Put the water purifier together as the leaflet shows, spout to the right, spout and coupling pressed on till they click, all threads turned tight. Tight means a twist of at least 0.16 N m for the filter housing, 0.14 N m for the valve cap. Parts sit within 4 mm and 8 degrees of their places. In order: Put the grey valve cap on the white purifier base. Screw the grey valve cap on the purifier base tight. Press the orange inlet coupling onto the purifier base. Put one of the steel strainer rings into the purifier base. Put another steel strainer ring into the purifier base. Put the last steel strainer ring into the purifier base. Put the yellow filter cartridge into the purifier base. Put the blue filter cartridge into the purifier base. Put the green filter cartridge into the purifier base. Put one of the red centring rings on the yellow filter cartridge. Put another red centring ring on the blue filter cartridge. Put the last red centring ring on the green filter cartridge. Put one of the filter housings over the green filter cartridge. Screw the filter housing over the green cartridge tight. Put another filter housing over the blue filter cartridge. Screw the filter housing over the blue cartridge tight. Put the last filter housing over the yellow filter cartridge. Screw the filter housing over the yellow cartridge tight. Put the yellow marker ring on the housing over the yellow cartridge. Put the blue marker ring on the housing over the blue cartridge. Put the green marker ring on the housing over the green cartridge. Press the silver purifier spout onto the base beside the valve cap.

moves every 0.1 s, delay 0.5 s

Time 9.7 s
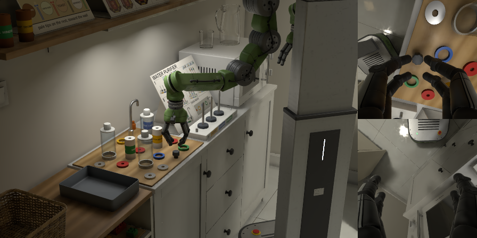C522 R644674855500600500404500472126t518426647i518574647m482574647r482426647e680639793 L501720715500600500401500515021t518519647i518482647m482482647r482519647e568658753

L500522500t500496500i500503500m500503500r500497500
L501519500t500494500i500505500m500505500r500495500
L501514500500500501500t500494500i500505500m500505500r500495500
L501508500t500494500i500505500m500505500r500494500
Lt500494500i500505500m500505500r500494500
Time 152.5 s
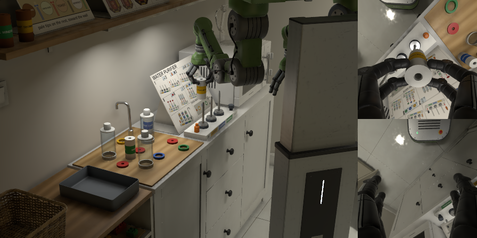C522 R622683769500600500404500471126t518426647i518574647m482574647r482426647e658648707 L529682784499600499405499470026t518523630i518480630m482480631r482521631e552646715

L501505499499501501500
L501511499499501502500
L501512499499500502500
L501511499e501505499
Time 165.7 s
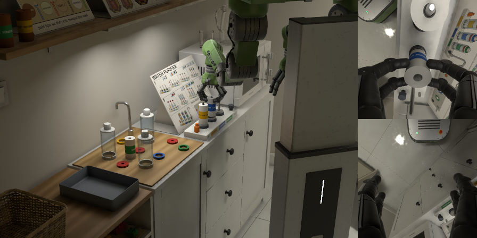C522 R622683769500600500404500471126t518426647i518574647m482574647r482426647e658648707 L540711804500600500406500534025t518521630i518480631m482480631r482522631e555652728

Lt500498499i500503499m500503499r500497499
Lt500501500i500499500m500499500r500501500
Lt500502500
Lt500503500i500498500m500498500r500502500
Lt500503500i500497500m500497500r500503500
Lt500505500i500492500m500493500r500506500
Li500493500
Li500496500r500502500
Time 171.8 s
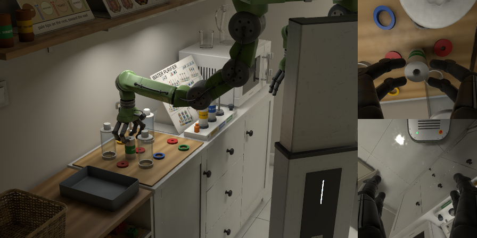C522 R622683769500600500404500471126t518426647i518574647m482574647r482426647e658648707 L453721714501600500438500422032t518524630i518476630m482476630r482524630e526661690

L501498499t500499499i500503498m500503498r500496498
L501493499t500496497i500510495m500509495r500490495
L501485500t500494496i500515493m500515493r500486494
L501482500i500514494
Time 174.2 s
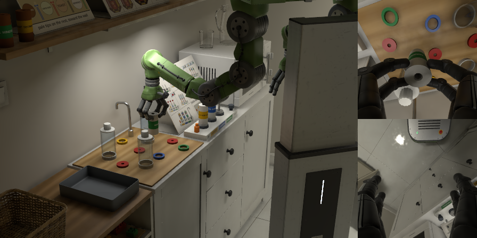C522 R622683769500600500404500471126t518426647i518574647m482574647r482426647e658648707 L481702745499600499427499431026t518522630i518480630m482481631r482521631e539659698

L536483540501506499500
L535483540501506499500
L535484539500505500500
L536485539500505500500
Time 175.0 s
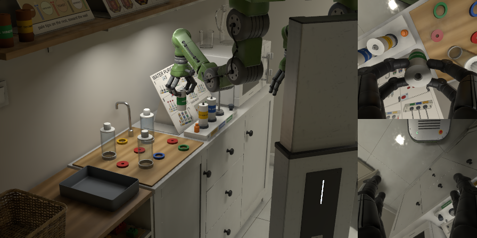C522 R622683769500600500404500471126t518426647i518574647m482574647r482426647e658648707 L511688781500600499417499445026t518522630i518480630m482481631r482521631e544650716

L539494538501506500500
L539496538501506500500
L537498536502505499500
L534499533502505499500
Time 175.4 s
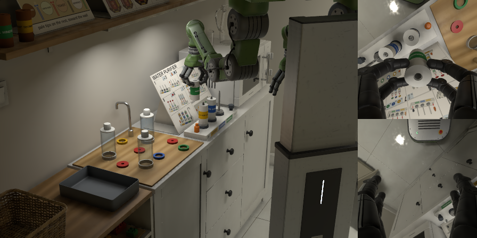C522 R622683769500600500404500471126t518426647i518574647m482574647r482426647e658648707 L524684797500600499413499451026t518522630i518480630m482481631r482521631e548644729

L526500525
L518499517501502500500
L509499507
hold
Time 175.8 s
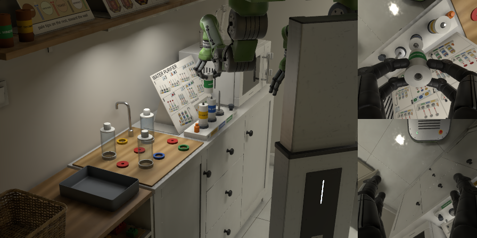C522 R622683769500600500404500471126t518426647i518574647m482574647r482426647e658648707 L542682816500600499408499460026t518522630i518480630m482481631r482521631e554637742

hold
hold
L499500499501500500500
hold
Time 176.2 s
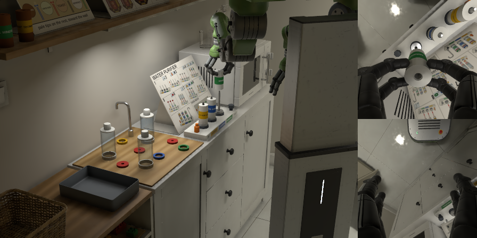C522 R622683769500600500404500471126t518426647i518574647m482574647r482426647e658648707 L551682825500600499407499464026t518522630i518480630m482481631r482521631e558631749

L500502499
L499507499500501501500
L499511499
L500512498500500501500
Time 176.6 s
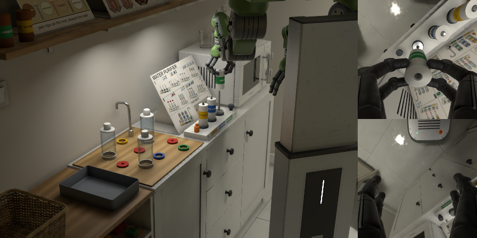C522 R622683769500600500404500471126t518426647i518574647m482574647r482426647e658648707 L551682824500600500407500464026t518522630i518480630m482481631r482521631e558632749

L500513498
L500517498
L500524499
L500532499
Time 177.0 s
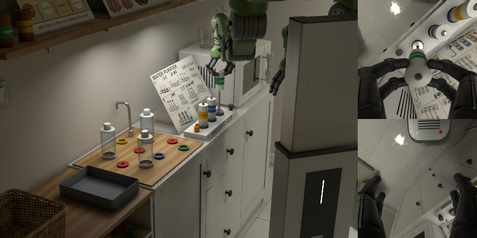C522 R622683769500600500404500471126t518426647i518574647m482574647r482426647e658648707 L550686825499600500407499464026t518522630i518480630m482481631r482521631e558633748

L500536499
L500534498
L500527498
L500519499i500514494
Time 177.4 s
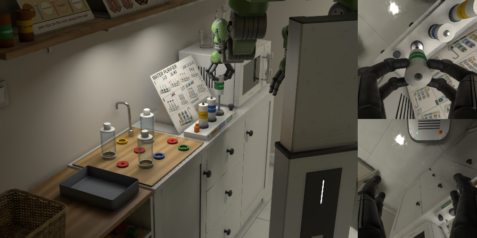C522 R622683769500600500404500471126t518426647i518574647m482574647r482426647e658648707 L550692825498600499407498464026t518522630i518480630m482481631r482521631e558635748

L500510499
hold
L500500498
hold
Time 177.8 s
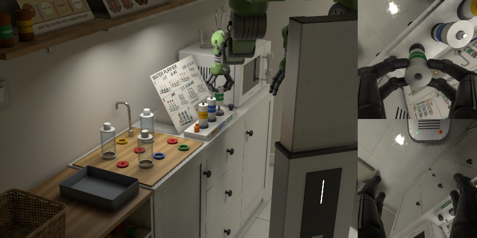C522 R622683769500600500404500471126t518426647i518574647m482574647r482426647e658648707 L550708825499600499407498464026t518522630i518480630m482481631r482521631e558636748

hold
Lt500495497i500508497m500508496r500492496
Lt500501500i500501500m500501500r500499500
Li500499500m500499500r500501500
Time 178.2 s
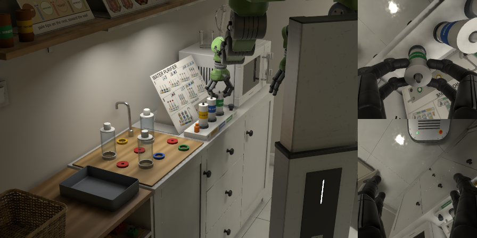C522 R622683769500600500404500471126t518426647i518574647m482574647r482426647e658648707 L550711825498600500407498464026t518522630i518480630m482481631r482521631e558636749

Lt500502500i500498500m500498500r500502500
Lt500503500i500497500m500497500r500503500
Lt500503500i500497500m500496500r500503500
Lt500505500i500494500m500493500r500506500
Lt500503500
Lr500503500
hold
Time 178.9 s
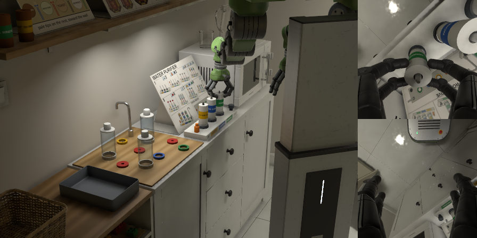C522 R622683769500600500404500471126t518426647i518574647m482574647r482426647e658648707 L550711825498600500407498464031t518524630i518478631m482479631r482523631e558636749

hold
hold
L500494499
L500485499
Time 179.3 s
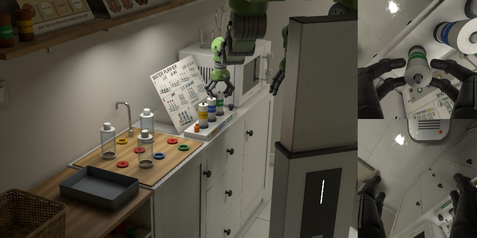C522 R622683769500600500404500471126t518426647i518574647m482574647r482426647e658648707 L550711825498600500407498464040t518528630i518472631m482472631r482528631e558636749

L497477495t500503501i500496500m500496500r500503500
L492474488500499500500
L483476478t500503500
L474480467500498499500
L469486460499498499500
L466493457499498500500
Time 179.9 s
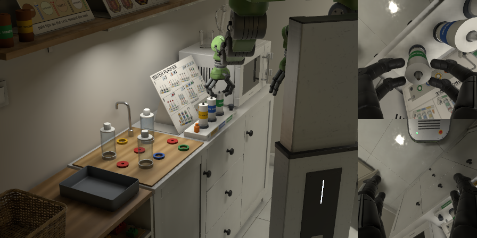C522 R622683769500600500404500471126t518426647i518574647m482574647r482426647e658648707 L550707825498600500407498464040t518528630i518472631m482472631r482528631e558638747

L465498457499497500500
L465502457499497499500
L465504457499497500500
L466506457498497500500
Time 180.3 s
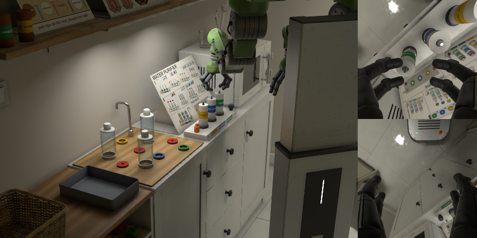C522 R622683769500600500404500471126t518426647i518574647m482574647r482426647e658648707 L542698814499600501408500462047t518531631i518469631m482469631r482531631e554647736

L466509458498497500500
L466513458499497500500
L468518459499496500500
L470524461499495500500
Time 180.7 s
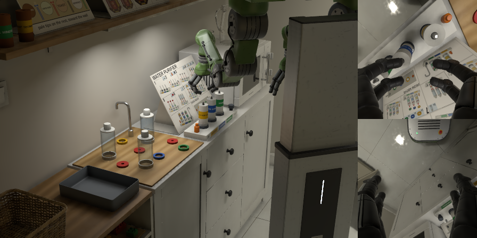C522 R622683769500600500404500471126t518426647i518574647m482574647r482426647e658648707 L526698794500600502409500458047t518532631i518468631m482469631r482531631e549655722

L472529464499495501500
L474532466500495501500
L477534468500495501500
L479534472500496501500
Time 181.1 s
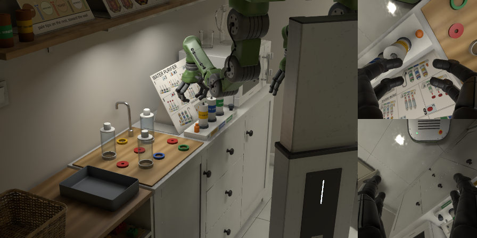C522 R622683769500600500404500471126t518426647i518574647m482574647r482426647e658648707 L514702778500600501411501454047t518532631i518468631m482469631r482531631e547661710

L483530477500497500500
L488521484500497501500
L493512490
hold
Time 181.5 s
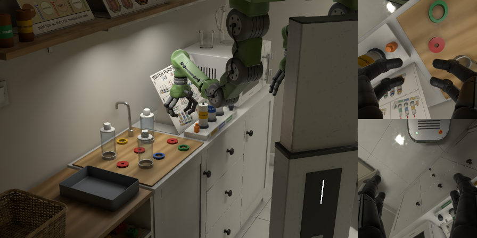C522 R622683769500600500404500471126t518426647i518574647m482574647r482426647e658648707 L502715763501600501415501448047t518532631i518468631m482469631r482531631e547666700

hold
L501499499500500500500
hold
L501503500
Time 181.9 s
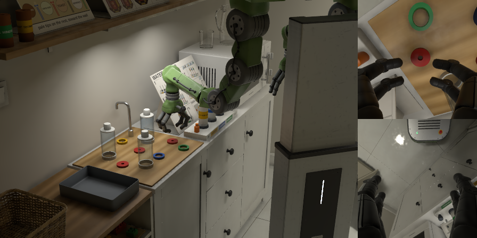C522 R622683769500600500404500471126t518426647i518574647m482574647r482426647e658648707 L495727754500600500417500444047t518532631i518468631m482469631r482531631e547668696

L501509500
L501516499
L500522499
L501522499t500496500i500505500m500505500r500495500
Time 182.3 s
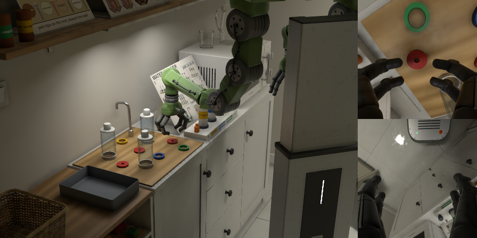C522 R622683769500600500404500471126t518426647i518574647m482574647r482426647e658648707 L495727753500600500417500444047t518532631i518468631m482469631r482531631e547669696

L501517499
L501510499t500496500i500505500m500505500r500495500
L501504499t500495500i500505500m500505500r500495500
Li500505500m500505500r500495500
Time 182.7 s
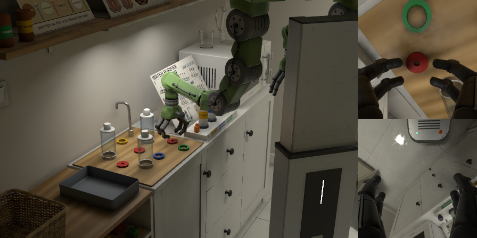C522 R622683769500600500404500471126t518426647i518574647m482574647r482426647e658648707 L495735753500600500417500444047t518532631i518468631m482469631r482531631e547669696

Lt500497500i500501500m500505500r500499500
Lt500501500i500499500m500500499
Lt500499499i500505498m500505498r500494498
L501496499t500496497i500511495m500510495r500489495
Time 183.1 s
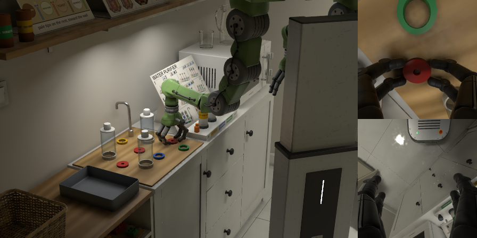C522 R622683769500600500404500471126t518426647i518574647m482574647r482426647e658648707 L495739753500600500417500444035t518525631i518474631m482475631r482525631e547670696

L500489499t500496498m500510496
L500484500i500509496
L501483500i500509497
L501487499
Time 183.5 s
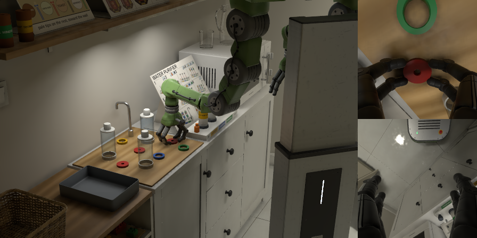C522 R622683769500600500404500471126t518426647i518574647m482574647r482426647e658648707 L495739753500600500417500444034t518525631i518475631m482476631r482525631e547670696

hold
hold
hold
L504492504
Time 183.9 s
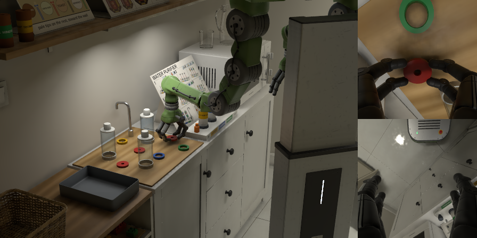C522 R622683769500600500404500471126t518426647i518574647m482574647r482426647e658648707 L495734753500600500417500444033t518525630i518476630m482477630r482525631e547669696

L509483508
L514474513500501500500
L519467517r500489495
L522462520499501500500t500494498i500511496m500511496r500488495
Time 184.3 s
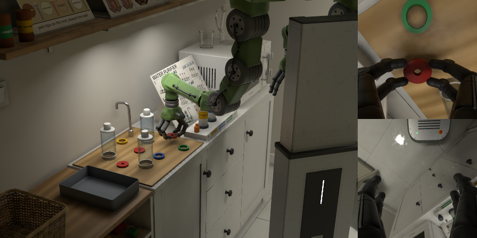C522 R622683769500600500404500471126t518426647i518574647m482574647r482426647e658648707 L495732753500600500417500444033t518525630i518476630m482477630r482525631e547669696

L524461522t500494497i500512495m500512495r500486494
L526462523500502499500t500493497i500513495
L528464524500502499500
L531468525500502499500
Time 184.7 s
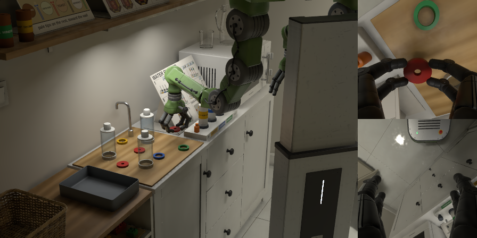C522 R622683769500600500404500471126t518426647i518574647m482574647r482426647e658648707 L500722759500600500417500444033t518525630i518476630m482477630r482525631e548668698

L534474527500502499500
L535485526500503500500
L534493524500503500500
L527499518500502499500
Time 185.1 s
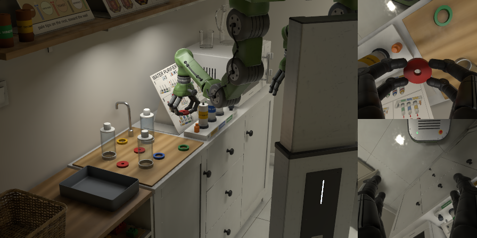C522 R622683769500600500404500471126t518426647i518574647m482574647r482426647e658648707 L511706769500600500416500446033t519525630i518476631m482477630r482525631e548663705

L518502511
L509502504
L502499501501501500500
hold
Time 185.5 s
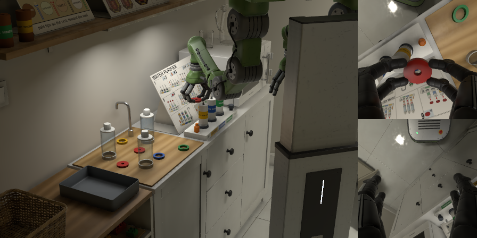C522 R622683769500600500404500471126t518426647i518574647m482574647r482426647e658648707 L525699781499600500414499450033t519525630i518476631m482477630r482525631e551660712

hold
hold
hold
L501504499
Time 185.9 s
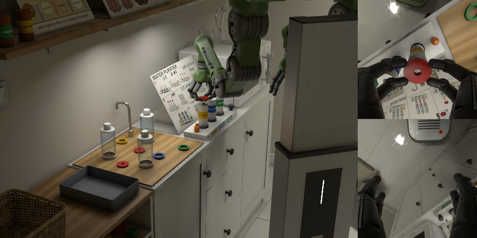C522 R622683769500600500404500471126t518426647i518574647m482574647r482426647e658648707 L530700784500600500413500451033t519525630i518476631m482477630r482525631e552660714

L501509499
L500510499
L500509499
L500508499
L501507499
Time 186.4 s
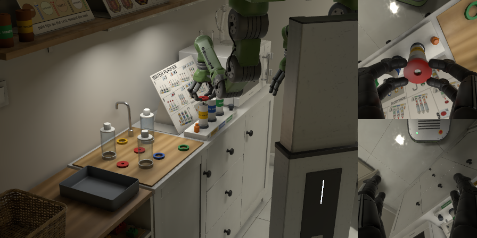C522 R622683769500600500404500471126t518426647i518574647m482574647r482426647e658648707 L530700784500600500413500451033t519525630i518476631m482477630r482525631e552660714

hold
L500501499
hold
hold
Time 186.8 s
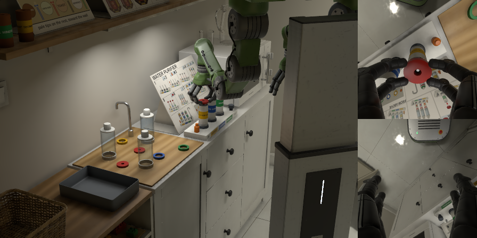C522 R622683769500600500404500471126t518426647i518574647m482574647r482426647e658648707 L530705784500600500413500451033t519525630i518476631m482477630r482525631e553662713

hold
hold
Lt500497498i500507497m500506497r500492497
Lt500501500i500501500m500501500r500499500
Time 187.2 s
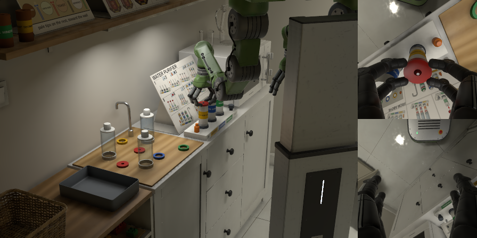C522 R622683769500600500404500471126t518426647i518574647m482574647r482426647e658648707 L530706784500600500413500451033t519525630i518476631m482477630r482525631e553662713

Li500499500m500499500r500501500
Lt500502500i500498500m500498500r500502500
Lt500503500i500497500m500497500r500502500
Lt500503500i500497500m500497500r500503500
Lt500505500i500494500m500494500r500505500
hold
Li500497500m500496500
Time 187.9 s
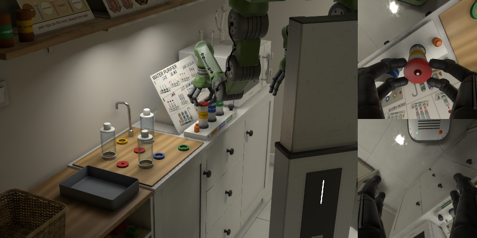C522 R622683769500600500404500471126t518426647i518574647m482574647r482426647e658648707 L530706784500600500413500451036t519526630i518474631m482475630r482526631e553662713

Lr500501499
L500495498
L498487497
L491484493500499500500
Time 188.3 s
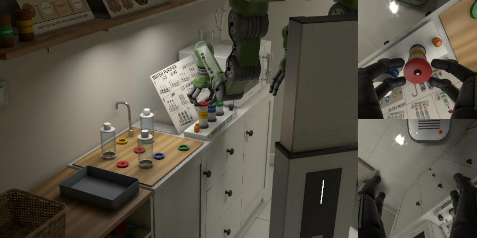C522 R622683769500600500404500471126t518426647i518574647m482574647r482426647e658648707 L530706784500600500413500451047t519531630i518469631m482470631r482531631e553662713

L479486484500498500500
L469492475500498500500
L463498469500498500500
L461506465499498500500
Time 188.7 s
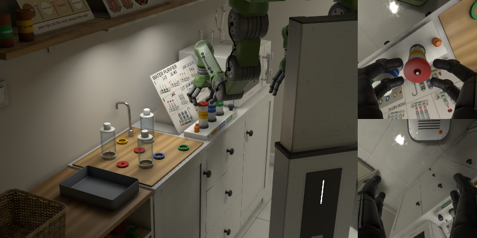C522 R622683769500600500404500471126t518426647i518574647m482574647r482426647e658648707 L530704784500600500413500451047t519532630i518469631m482469631r482531630e553661713

L462512463499498500500
L464516463
L466518464500499501500
L465519464
